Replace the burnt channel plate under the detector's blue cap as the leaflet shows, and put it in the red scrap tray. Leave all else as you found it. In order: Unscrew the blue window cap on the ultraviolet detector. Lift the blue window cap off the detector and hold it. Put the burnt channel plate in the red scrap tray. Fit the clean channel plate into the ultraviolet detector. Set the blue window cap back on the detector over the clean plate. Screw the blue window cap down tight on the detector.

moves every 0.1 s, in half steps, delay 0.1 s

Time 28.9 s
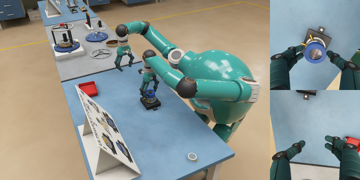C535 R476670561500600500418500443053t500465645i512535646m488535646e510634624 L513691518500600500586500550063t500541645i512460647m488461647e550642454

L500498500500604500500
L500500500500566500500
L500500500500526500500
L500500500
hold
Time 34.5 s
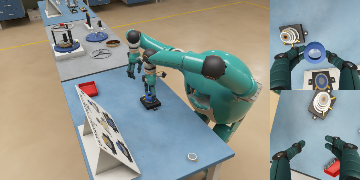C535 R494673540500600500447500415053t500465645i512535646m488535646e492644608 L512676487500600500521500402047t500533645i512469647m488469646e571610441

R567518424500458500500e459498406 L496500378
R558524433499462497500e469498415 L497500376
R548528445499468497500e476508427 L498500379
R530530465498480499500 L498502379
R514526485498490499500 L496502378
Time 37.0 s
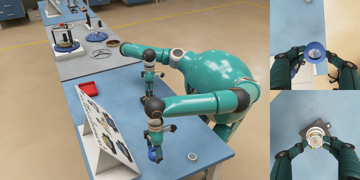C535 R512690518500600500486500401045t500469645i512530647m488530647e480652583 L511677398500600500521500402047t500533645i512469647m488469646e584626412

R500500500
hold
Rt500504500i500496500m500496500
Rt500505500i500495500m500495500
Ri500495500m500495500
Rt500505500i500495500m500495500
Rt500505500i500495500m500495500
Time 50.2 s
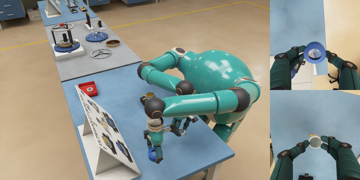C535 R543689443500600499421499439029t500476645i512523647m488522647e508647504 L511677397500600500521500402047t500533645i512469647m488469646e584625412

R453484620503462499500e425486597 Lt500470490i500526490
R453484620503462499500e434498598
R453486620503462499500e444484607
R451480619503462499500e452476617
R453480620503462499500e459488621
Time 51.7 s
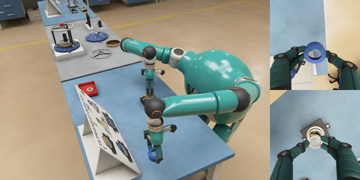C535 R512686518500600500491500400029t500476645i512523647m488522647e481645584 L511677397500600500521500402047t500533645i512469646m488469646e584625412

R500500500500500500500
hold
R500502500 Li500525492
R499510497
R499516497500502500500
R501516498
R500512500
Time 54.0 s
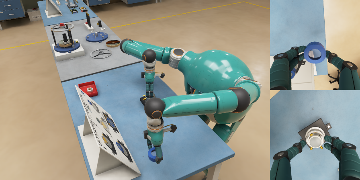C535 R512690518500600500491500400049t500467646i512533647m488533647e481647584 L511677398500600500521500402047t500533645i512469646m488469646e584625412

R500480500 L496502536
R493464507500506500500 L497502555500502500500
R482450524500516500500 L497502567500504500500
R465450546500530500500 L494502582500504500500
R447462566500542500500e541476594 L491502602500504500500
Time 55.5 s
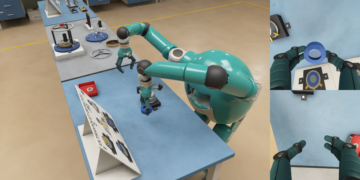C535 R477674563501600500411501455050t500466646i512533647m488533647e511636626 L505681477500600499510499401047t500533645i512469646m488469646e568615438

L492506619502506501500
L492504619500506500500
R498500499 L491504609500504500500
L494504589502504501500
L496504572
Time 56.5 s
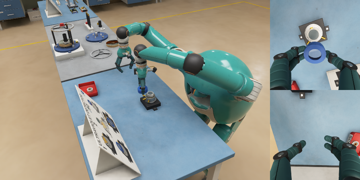C535 R477674563500600500411500455050t500466646i512533647m488533647e511636625 L502682516500600500504500400047t500533645i512469646m488469646e558618467

hold
L511502502501496503500i500525493m500526492
L524504504499490504500
L541506507501480506500
L553510511501476506500
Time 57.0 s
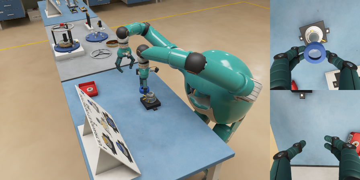C535 R477674563500600500411500455050t500466646i512533647m488533647e511636625 L505683517498600500509500400047t500533645i512469646m488469646e559616465

L542520509501482506500
L523530505501490503500
L507530500
L501524498
L500520500
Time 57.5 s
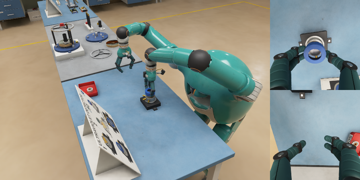C535 R477674563500600500411500455050t500466646i512533647m488533647e511636625 L513690518495600500521501402047t500533645i512469646m488469646e562613462

L502516501
hold
hold
L501502503
L502498504
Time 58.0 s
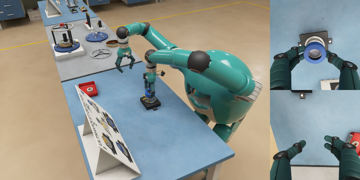C535 R477674563500600500411500455050t500466646i512533647m488533647e511636625 L513691518495600501521502402047t500533645i512469646m488469646e561613462

L502500504
L502504501
L500506500
L500504500
L500502500
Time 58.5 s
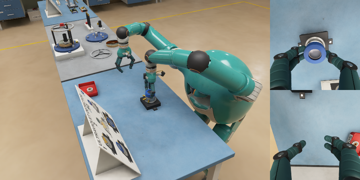C535 R477674563500600500411500455050t500466646i512533647m488533647e511636625 L513691519495600500521501402047t500533645i512469646m488469646e561613462

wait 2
L500502500500548500500
L500502500500596500500
L501504498500618500500e484532473
L501504498500620500500
L500502500500620500500
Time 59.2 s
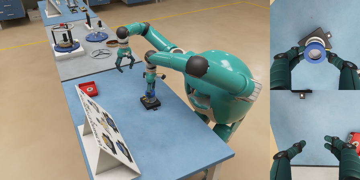C535 R477674563500600500411500455050t500466646i512533647m488533647e511636625 L513691518496600503466501406047t500533645i512469646m488469646e559618458

L500502500500620500500
L498502499500620500500
L498502499498620499500
L498502499498620499500
L498502499501620498500
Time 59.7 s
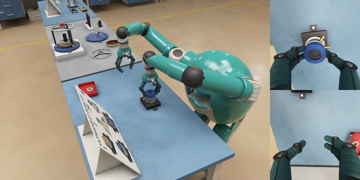C535 R477674563500600500411500455050t500466646i512533647m488533647e511636625 L513691518501600504400501498047t500533645i512469646m488469646e554629454

L498502499501618498500e491522503
L498502499500618500500
L498502499500618500500
L498502499501618498500
L498502499501618498500
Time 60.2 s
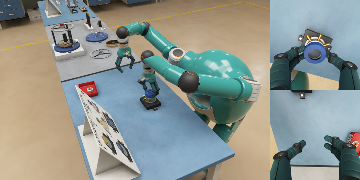C535 R477674563500600500411500455050t500466646i512533647m488533647e511636626 L513692519505600501452501588047t500533645i512469646m488469646e551636456

R500500500 L498502499500620500500
L497502501500620500500
L497502501500618500500
L497502501500618500500
L497502501500618500500
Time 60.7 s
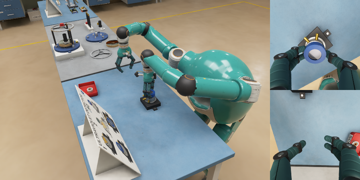C535 R477674563500600500411500455050t500466646i512533647m488533647e511636626 L513692519504600497547501588047t500534645i512469646m488469646e550640457

L499502502501618498500
L499502502501618498500
L499502502500618500500
L500502500500620500500e499506494
L500502500501620498500
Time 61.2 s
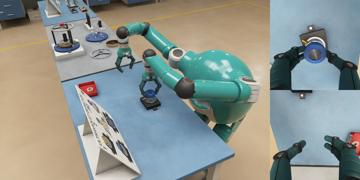C535 R477674563500600500411500455050t500466646i512533647m488533647e511636626 L513692519498600495599501488047t500534645i512469646m488469646e549643456

L500502500501610498500
L499502502500570500500
L499502502500526500500
hold
hold
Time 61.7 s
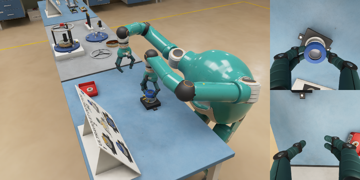C535 R477674563500600500411500455050t500466646i512533647m488533647e511636626 L513692519496600497572501431047t500534645i512469646m488469646e549645454

Lt500476493i500518496m500519494
L499502502500498500500t500492499i500506499m500507499
L499502502500496500500t500501500i500499500m500499500
L500502500500488500500t500502500i500498500m500498500
L500502500502448501500t500502500i500497500m500497500
L500500500503406502500t500503500i500496500m500496500
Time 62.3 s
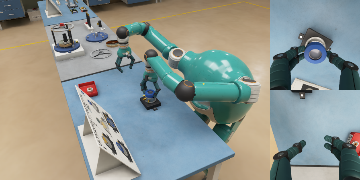C535 R477674563500600500411500455050t500466646i512533647m488533647e511636626 L513692519496600497577502437052t500537645i512467646m488467646e549645454

L500498500503386502500t500505500i500493500m500493500
L500498500503384502500t500503500i500495500
L500500500505382503500m500496500
L498500499505382503500e505484496
L499500497503382502500
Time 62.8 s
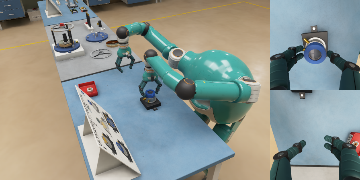C535 R477674563500600500411500455050t500466646i512533647m488533647e511636626 L513692519497600498594504535063t500541645i512461646m488461646e549643454

L500498500503382502500
L500500500503384502500
L500500500503384502500
L501500498503382502500
L501500498503382502500
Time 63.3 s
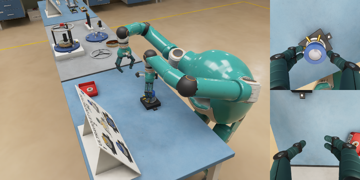C535 R477674563500600500411500455050t500466646i512533647m488533647e511636626 L513692518498600498513502599063t500541645i512461646m488461646e551639454

L500500500504382501500e506478502
L498500499502382501500
L498498499502382501500
L500500500502384501500
L500500500502384501500
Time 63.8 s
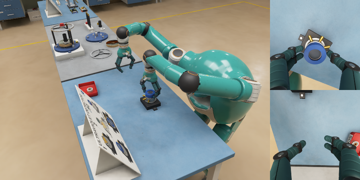C535 R477674563500600500411500455050t500466646i512533647m488533647e511636626 L513692518498600499418499557063t500541645i512461646m488461646e552633455

L500500500503382499500
L501498498503382499500
L501500498500384500500
L500500500500384500500e511470512
L500500500500390500500
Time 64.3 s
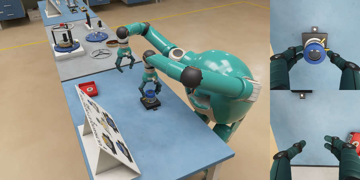C535 R477674563500600500411500455050t500466646i512533647m488533647e511636626 L513692518500600500411499455063t500541645i512461646m488461646e554628456

L500498500500430500500
L500500500500474500500
hold
hold
Lt500496500i500504500m500504500
L500500500500502500500t500495500i500505500m500505500
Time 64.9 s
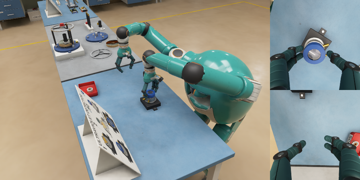C535 R477674563500600500411500455050t500466646i512533647m488533647e511636625 L513692518500600500437500422063t500541645i512461646m488461646e556624458

L500500500500504500500t500495500i500505501
Lt500495500i500505500m500505500
L500500500500502500500t500495500i500504500m500505500
L500500500500502500500t500495500i500499500m500501500
L498500499500504500500t500494499i500505499m500504499
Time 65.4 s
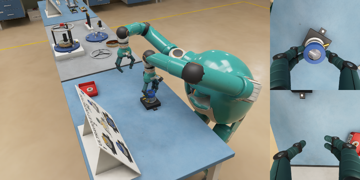C535 R477674563500600500411500455050t500466646i512533647m488533647e511636626 L513692518500600500436500424051t500534645i512466646m488466647e556624458

L498500499500512500500t500482495i500514497m500514497
L500500500501552498500t500472490i500524494m500523494
L500500500501594498500t500470489i500525493m500525493
L500500500500614500500t500469489i500526493m500526493
L501498498500618500500
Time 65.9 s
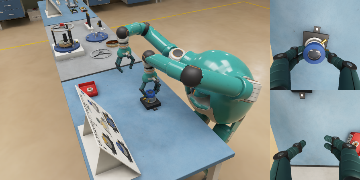C535 R477674563500600500411500455050t500466646i512533647m488533647e511636626 L512692518500600500404500472048t500532645i512467646m488467646e554629456

L503498499500618500500
L501500498501618498500
L502500497501620498500
L502498497500620500500e495514497
L502498497500618500500
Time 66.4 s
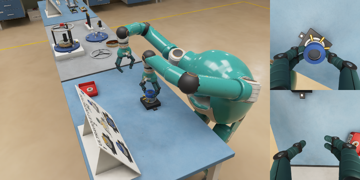C535 R477674563500600500411500455050t500466646i512533647m488533647e511636626 L512692518500600501424500565047t500532645i512468646m488468646e552634454

L502500497498618499500
L501500496498618499500
L501500496500618500500
L501500496500618500500
L501500496498620499500
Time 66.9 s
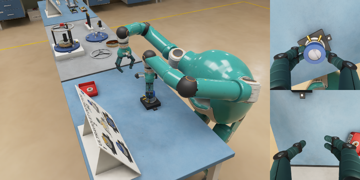C535 R477674563500600500411500455050t500466646i512533647m488533647e511636626 L513692519500600501533500594047t500533645i512469646m488468646e550640454

L499500494498620499500
L499498494500618500500
L499498494500618500500
L499500494498618499500
L498500496498618499500
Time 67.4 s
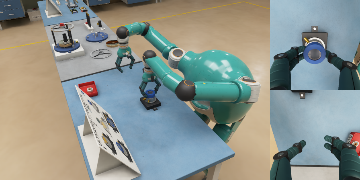C535 R477674563500600500411500455050t500466646i512533647m488533647e511636626 L513692519500600500599500514047t500533645i512468646m488468646e549645454

L498500496500618500500
L496500495500618500500
L496498495500610500500
L498498496500570500500
L497500498500526500500
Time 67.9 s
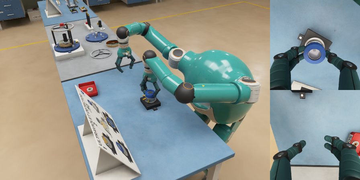C535 R477674563500600500411500455050t500466646i512533647m488533647e511636625 L513692518500600500571500429047t500533645i512468646m488468646e549647454

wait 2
Lt500476493i500519496m500518496
Lt500492498i500506499m500506499
L497498498500494500500t500501500i500499500m500499500
L497500498500486500500t500502500i500498500m500498500
L498500496499450502500t500503500i500497500m500497500
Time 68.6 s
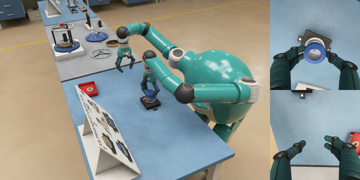C535 R477674563500600500411500455050t500466646i512533647m488533647e511636626 L513692518500600501569500427051t500535645i512467646m488466646e549648454

L499500497497412501500t500503500i500496500m500496500e504480501
L500500500500392500500t500505500i500495500m500495500
L499498502500390500500
L500500500500390500500
L502500501500390500500
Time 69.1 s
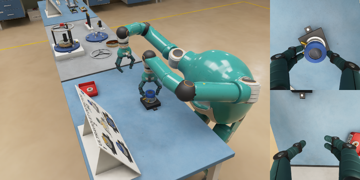C535 R477674563500600500411500455050t500466646i512533647m488533647e511636626 L513692518500600500599500512062t500540645i512461646m488461646e549644454

L500500500499390502500
L500500500499390502500
L500500500500390500500
L500500500500388500500
L500500500499388502500
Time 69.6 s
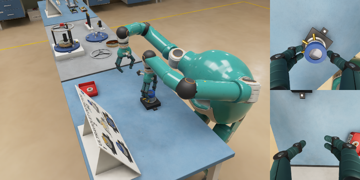C535 R477674563500600500411500455050t500466646i512533647m488533647e511636626 L513692518500600500541500591063t500541645i512461646m488461646e550641454

L500498500499390502500
L500500500500390500500
L500500500500390500500
L500500500500390500500
L500500500499390502500
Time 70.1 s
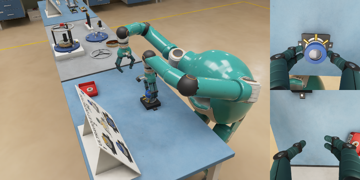C535 R477674563500600500411500455050t500466646i512533647m488533647e511636626 L513692518500600500453500588063t500541645i512461646m488461646e551637454

L500498500499390502500e511470502
L500500500500390500500
L500500500500390500500
L500500500500390500500
L500498500499390502500
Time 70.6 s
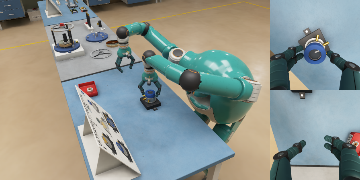C535 R477674563500600500411500455050t500466646i512533647m488533647e511636626 L513692518500600500400500506063t500541645i512461646m488461646e553631455

L502500501499390502500
L502500501500390500500
L500500500500396500500
L498500499500434500500
L500500500500476500500
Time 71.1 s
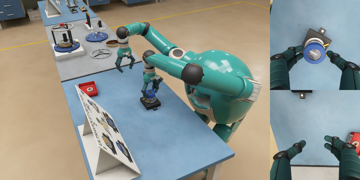C535 R477674563500600500411500455050t500466646i512533647m488533647e511636626 L513692518500600500438500421063t500541645i512461646m488461646e555625457

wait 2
Lt500496500i500504500m500504500
L500500500500502500500t500495500i500505500m500505500
Lt500495500i500505500
L500500500500504500500t500495500i500505500m500505500
Lt500495500i500505500m500505500
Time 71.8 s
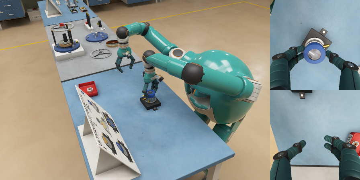C535 R477674563500600500411500455050t500466646i512533647m488533647e511636626 L513692518500600500441500420054t500536645i512465646m488465646e555625457

L500500500500502500500t500500501i500505500m500499500
L500500500500502500500t500489498i500508499m500508499
L500500500500512500500t500477493i500516496m500517496
L500500500500548500500t500468488i500524493m500525493
L500500500500588500500
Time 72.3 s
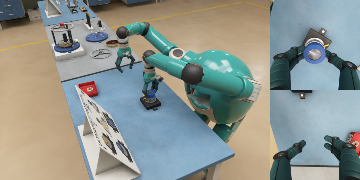C535 R477674563500600500411500455050t500466646i512533647m488533647e511636626 L513692518500600500428500430048t500533645i512468646m488467646e555626457

L500500500500606500500t500469489i500525493m500526493
L500500500501610498500
L502500501501610498500
L502500501500610500500
L503500499500610500500e495514497
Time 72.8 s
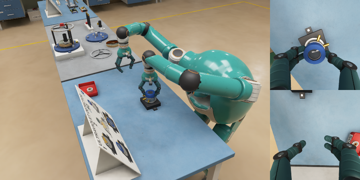C535 R477674563500600500411500455050t500466646i512533647m488533647e511636626 L512692518500600500403500523048t500533645i512468646m488467646e552633455

L503498499500610500500
L503500499500610500500
L501500498500610500500
L502500497500610500500
L502498497498610499500
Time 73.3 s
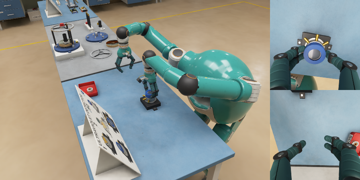C535 R477674563500600500411500455050t500466646i512533647m488533647e511636626 L512692519500600500459499591048t500533645i512468646m488467646e551636454

L502500497498610499500
L502500497501610498500
L502500497501610498500
L501500496498610499500
L501498496498610499500
